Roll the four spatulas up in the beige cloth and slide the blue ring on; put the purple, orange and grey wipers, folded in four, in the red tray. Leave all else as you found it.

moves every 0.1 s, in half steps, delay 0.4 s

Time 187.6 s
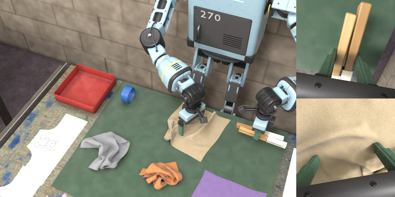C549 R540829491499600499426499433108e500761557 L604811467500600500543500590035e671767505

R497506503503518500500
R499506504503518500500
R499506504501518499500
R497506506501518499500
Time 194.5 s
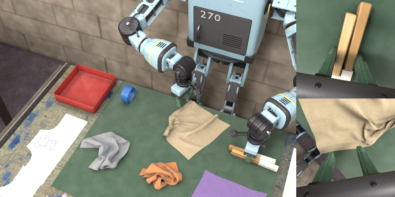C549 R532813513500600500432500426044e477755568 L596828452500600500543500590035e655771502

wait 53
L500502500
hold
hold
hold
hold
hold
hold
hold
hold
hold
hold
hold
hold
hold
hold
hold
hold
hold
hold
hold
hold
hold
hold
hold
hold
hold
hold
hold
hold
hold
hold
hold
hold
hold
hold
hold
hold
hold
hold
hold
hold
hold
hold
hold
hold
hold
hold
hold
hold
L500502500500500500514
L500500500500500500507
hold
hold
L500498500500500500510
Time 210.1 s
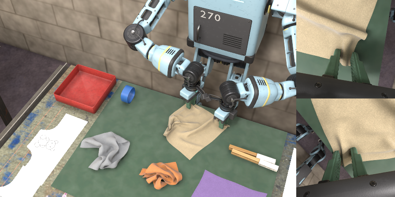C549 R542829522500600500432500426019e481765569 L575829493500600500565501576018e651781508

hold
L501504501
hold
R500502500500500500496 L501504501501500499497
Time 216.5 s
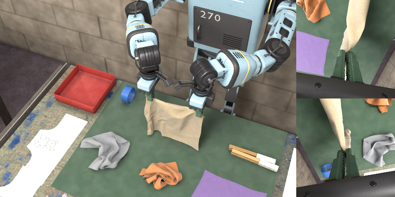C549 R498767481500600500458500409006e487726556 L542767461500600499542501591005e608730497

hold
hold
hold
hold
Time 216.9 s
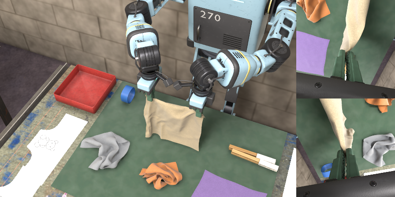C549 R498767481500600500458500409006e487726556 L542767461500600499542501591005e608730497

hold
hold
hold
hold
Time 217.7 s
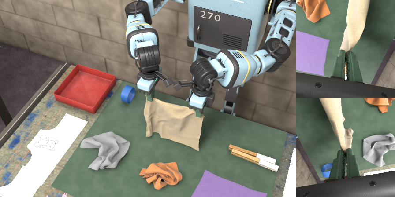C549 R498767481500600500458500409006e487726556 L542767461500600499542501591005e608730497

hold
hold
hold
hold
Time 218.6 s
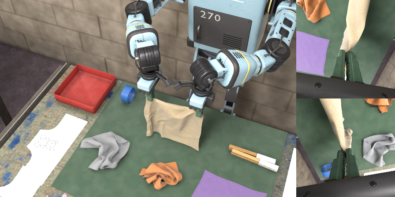C549 R498767481500600500458500409006e487726556 L542767461500600499542501591005e608730497

R485500469 L486500468
R485502472 L488502472500500500500
R496510493 L497506494
R506516517 L508516515
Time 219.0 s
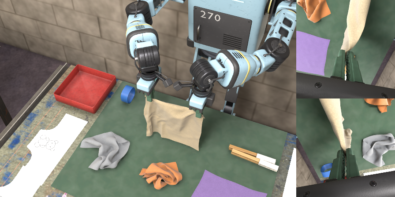C549 R498767480500600500458500409006e488726555 L541767460500600500542500591005e606729498

R512520528e446516526 L515522525
R514518529 L514520529
R514518529 L514520529
R514524529 L514524529
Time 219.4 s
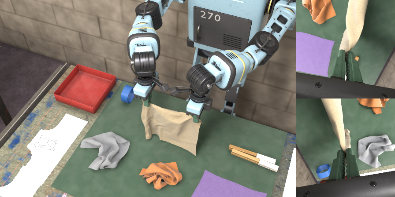C549 R495768475500600500458500409006e496724551 L539768455500600500542500591005e599726502

R515530531 L517530532
R517538535 L518538536e542530487
R518542539 L518544539
R518542539 L518542539
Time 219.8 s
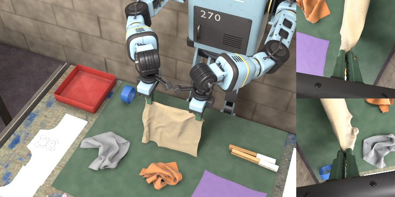C549 R498773481499600500458499409006e485728557 L542772461500600499542501591005e609733497

R518542539 L518542539
R518544539501500499500 L520544538
R518544539 L521544539
R518542536 L518542539
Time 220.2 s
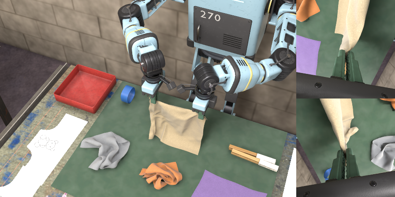C549 R502781489499600500458499409006e477734562 L546780468500600499542501591005e618740494

R520542538e484518520 L518542539
R518542539 L520544538
R518542539 L518544539
R518546539 L518544539
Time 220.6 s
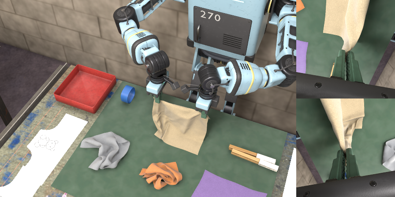C549 R505789496500600500458500409006e472741567 L549789476500600499542501591005e625748494

R518544539 L518542539
R517542538 L520542538501500499500
R520542538 L518542539
R520544538 L518542539
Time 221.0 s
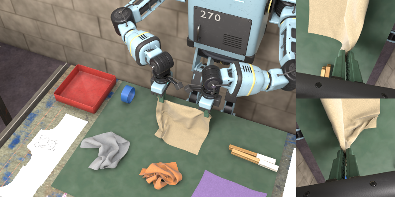C549 R510800506500600500458500409006e469746572 L554800485500600500542501591005e631754495

R518544539 L520544540e521520506
R518542539 L518544539
R520542538 L518542539
R518540536 L520540538
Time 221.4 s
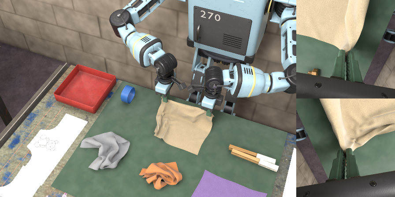C549 R514810514500600500459500409006e467751576 L558809494500600500542500591005e635760496

R515532533 L517532532
R511520527 L514522526
R511516524e497504506 L511516524
R512518522 L511516524
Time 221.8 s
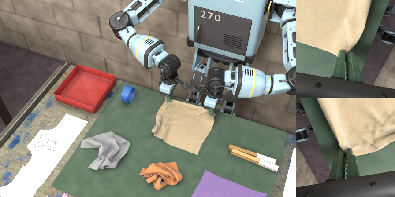C549 R518819523500600500458500409006e466757580 L562819503500600500542500591005e640765498

R512516522 L512516522
R511514524 L512514522
R506510514 L508508515
hold
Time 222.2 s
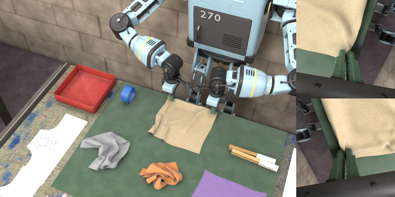C549 R521825529500600500459500409006e465760583 L565825509500600500542500591005e642769500

hold
hold
hold
R504498507 L502500507
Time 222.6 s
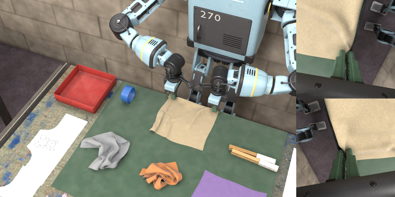C549 R523828534500600500458500409006e465762584 L568827513500600500542500591005e644771501

R506498514 L506500514
R506500517 L509500517
R508500515 L508500515
R508500515 L508500515
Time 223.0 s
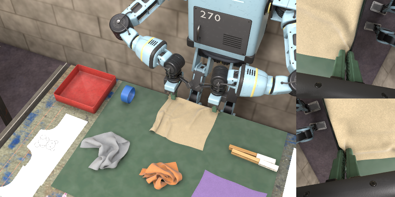C549 R523828533500600500459500409006e465762584 L568827513500600500542500591005e644771501

R506500514 L507498512
R505500510 L504500507
hold
hold
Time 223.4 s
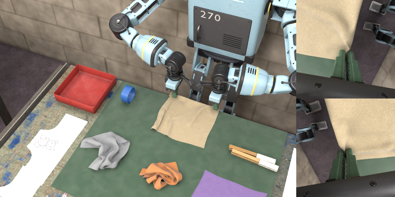C549 R525828537501600500459500409006e465762585 L569827517500600500542500591005e645772502

L500500500
hold
hold
hold
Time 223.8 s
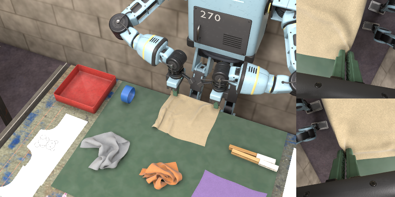C549 R526828539500600500459500409006e464763586 L570827518500600500542500591005e646772502

R500502500
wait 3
R500498500500500500515 L501498501500500500514
L501498501500500500515
R501498501 L500498500
R501498501500500500510 L499498501500500500510
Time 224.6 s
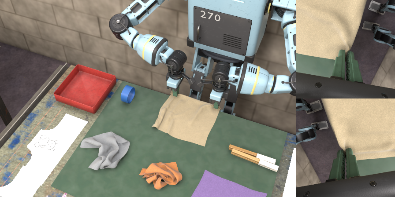C549 R526828539500600500459500409006e464763586 L570827518500600500542500591005e646772502

R501498501 L500498503
R500494500500500500505 L501496501500500500505
R499484499 L500484497
R497474497500500500505 L500472494500500500505
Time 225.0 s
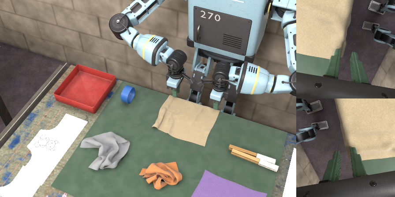C549 R526828539500600500459500409028e464763586 L570827519500600500542500591027e646772502

R494470497 L500470494
R494472497 L500472494
R497482497 L500482497
hold
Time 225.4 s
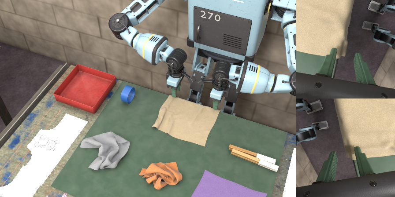C549 R526826539500600500459500409036e464762586 L570825519500600500542500591035e646772502

hold
hold
R502498466 L513492466500500500503
R503496435 L526484434500500500507
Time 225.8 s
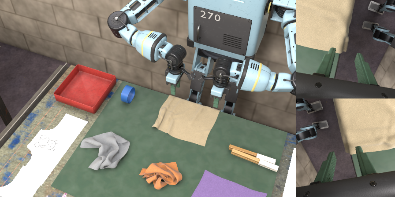C549 R525820538500600500458500409041e463759585 L570819518500600500542500591040e646769500

R506494423500502500500 L530482424
R506494423 L530484424500502500503
R506494426500502500500 L530482427
R505496428e538486456 L530482427500502500500
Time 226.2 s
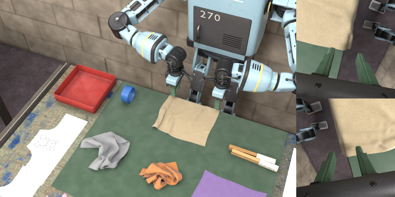C549 R525820533501600500458500409041e464759584 L572818513500600500542500591047e647768500

R503506435499502501500 L531492425
R501514441 L533502421500500500504
R500520448 L533508424
R500518448 L533504421
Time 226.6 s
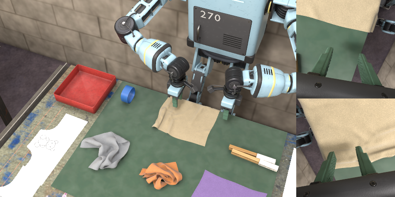C549 R527818517501600501457501410041e472758574 L579814496500600500543500590050e656762498

R502518448 L533506421499500501500
R502520448 L534506422499500501504
R501520446 L533506421e503484494
R500518450 L530506424
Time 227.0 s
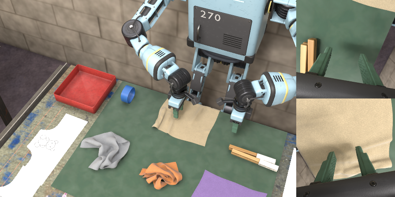C549 R527821505500600500457500410041e480757566 L585814481500600500543499590054e661759498

R500516470 L521512443
R500514492 L509516464
R500514500 L505520474
R500514500 L505518477
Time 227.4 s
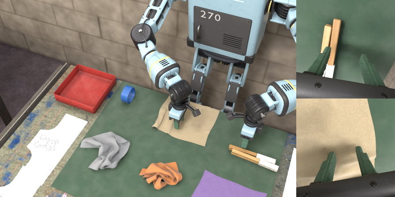C549 R527826492500600500457500410041e490758560 L594816461500600500543500590058e663756497

R500510500 L502512486
hold
hold
R499506501501500499500
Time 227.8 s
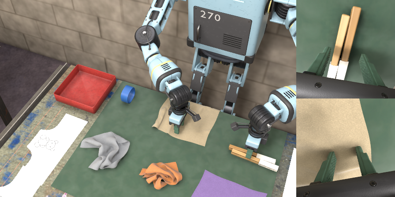C549 R527829489500600500457500410041e494759558 L596819453500600500543500590058e660756497

L501500499
R499506499
R496506493 L499510499
R492506485 L499520499
R488506481 L499526499
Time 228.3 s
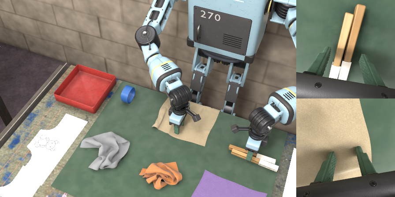C549 R527829489500600500457500410040e495759558 L596820452500600500543500590058e659756497

R487506479 L500524497500500500496
R488506478 L500518497
R489506479 L499512499500500500495
R489506479 L499510499
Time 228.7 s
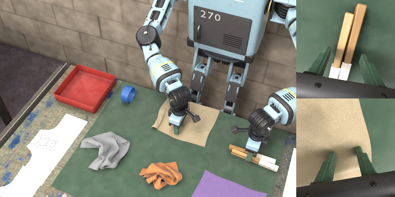C549 R527829488500600500457500410040e496759557 L597823452500600500543500590058e659757497

R488506481 L499510499500500500495
R488506481
R487506479 L500502500500500500495
R488506478
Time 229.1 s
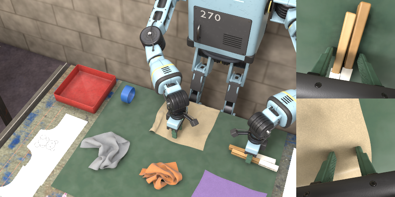C549 R524829483500600500457500410040e501758555 L597827451500600500543500590050e658759497

R489508482
R494508489
hold
hold
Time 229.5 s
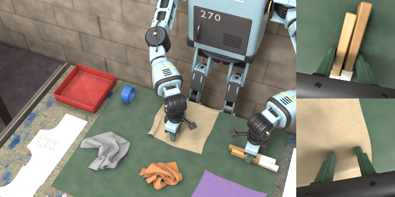C549 R522829479500600500457500410040e507757553 L596828452500600500543500590040e657760497

hold
hold
hold
L498502496
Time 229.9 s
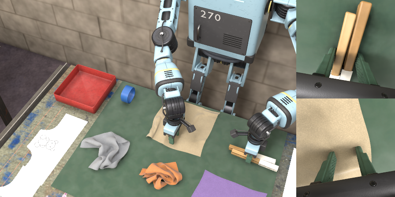C549 R521829476500600500456500410040e513755551 L597828452500600500543500590040e658760498

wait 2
L499500499
hold
L499500499500500500496
hold
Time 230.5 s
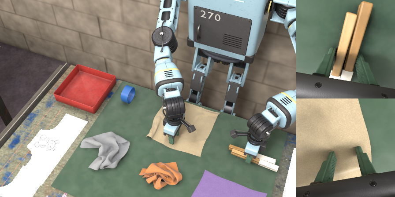C549 R521829476500600500457500410040e513755551 L596828451500600500543500590040e657760497

L499500499500500500497
hold
L499500499500500500496
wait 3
L501502499500500500505
hold
hold
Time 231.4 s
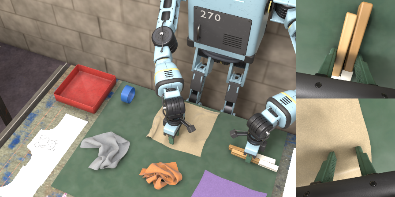C549 R521829476500600500457500410040e513755551 L596828451500600500543500590035e657760497

hold
hold
hold
hold
hold
hold
hold
hold
hold
hold
hold
hold
hold
L499500499
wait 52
R496494507 L500494500
R495482511 L500488500
R493472513 L493480504
R495470517500500500497 L489476512
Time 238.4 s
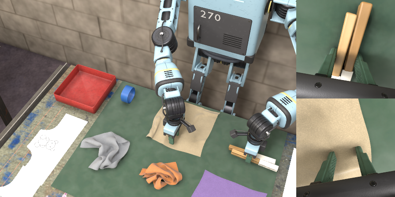C549 R521829476500600500457500410040e513755551 L596828451500600500543500590035e657760497

R488474536e429492524 L489476515
R481478556e411494537 L488478513
R474480569 L475486521
R474478572501500499495 L457492531
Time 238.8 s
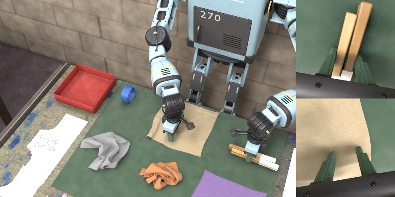C549 R520825478500600500457500410041e505755552 L596825452500600500543500590035e658759497

R476480573 L450500538
R476478573 L448500539
R477478572 L448500539
R477480572 L449500537e466502495
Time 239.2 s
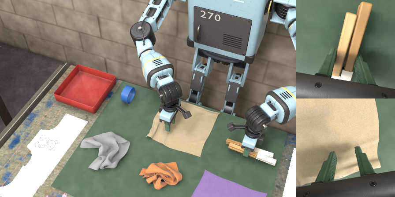C549 R516820489499600499456499410038e487754560 L592821455499600499543501590035e657758497

R477488574 L449500537
R479496579501500499497 L448498539
R481498581e454494561 L448498539
R481500581e458492562 L448498539
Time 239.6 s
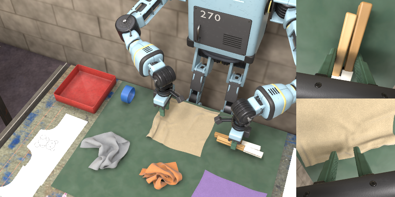C549 R511815505500600499456499410033e472753572 L580820464500600500543501590035e651760496

R480500580e463494564 L447498536
R481502578 L447500536
R488502554 L448500539
L449498537
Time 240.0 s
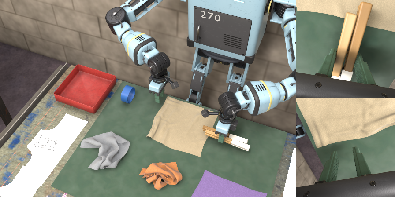C549 R506813522500600499456499410030e461753585 L569820472500600500543500590035e643761496

L449498537
L449500537500502500500
R500500500 L449500537
L447498536
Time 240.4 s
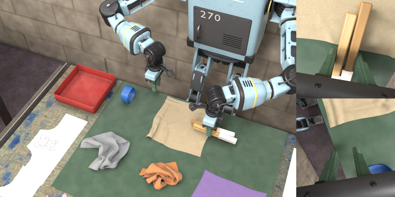C549 R502813537500600499456500410030e454752598 L557820481500600500543500590035e633762497

L453504533
L461510527
L464514524
L463514522
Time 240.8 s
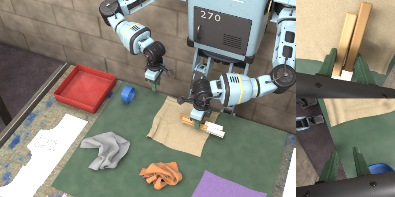C549 R502813537500600500456500410030e454752598 L546820489500600500544500590035e622763500

L464516524e464498515
L465516522
L476514514
L492514506
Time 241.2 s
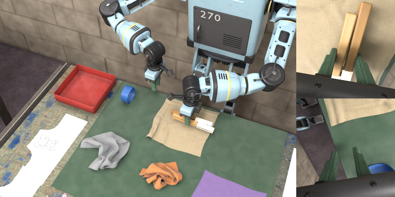C549 R502813537500600500456500410030e454752598 L536821495500600500544500590035e613764503

L499512501
L500512500
L500510500
L501506501
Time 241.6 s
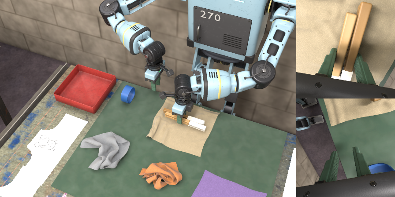C549 R502813537500600500456500410030e454752598 L529825499500600500544500590035e606764507

L501504501
L501504499
hold
L500502500
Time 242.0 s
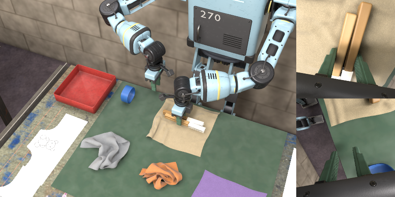C549 R502813537500600500456500410030e454752598 L529828500500600500544500590035e606765507

hold
hold
hold
hold
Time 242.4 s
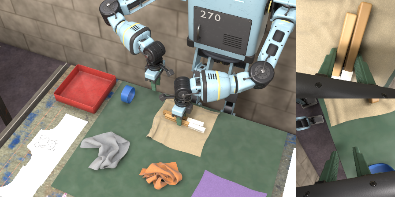C549 R502813537500600500456500410030e454751598 L529828500500600500544500590035e606766508

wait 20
L500502500500500500514
L500504500500500500504
L500504500500500500509
hold
hold
L499500499
L499500499500500500507
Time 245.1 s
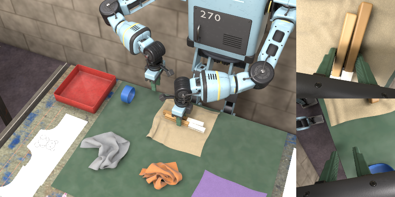C549 R502813537500600500456500410030e454752598 L529828500500600500544500590042e606766508

hold
hold
hold
hold
hold
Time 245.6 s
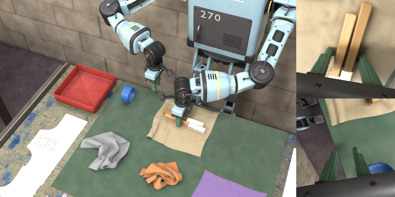C549 R502813537500600500456500410030e454752598 L529828500500600500544500590052e606766508

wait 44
L500490500
L500474500
L501464499
L501462499
R508504497 L514468502501500499494
R522508491 L540480510
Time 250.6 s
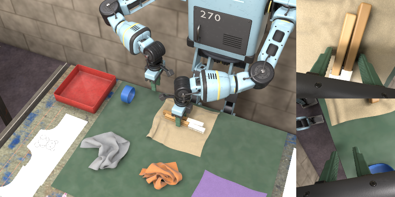C549 R502813537500600500456500410030e454752598 L529827500499600500544500590052e606766507

R532510486 L560492515500500500494
R536510485 L566494515
R535510486 L564492513500500500495
R535512486 L563494515
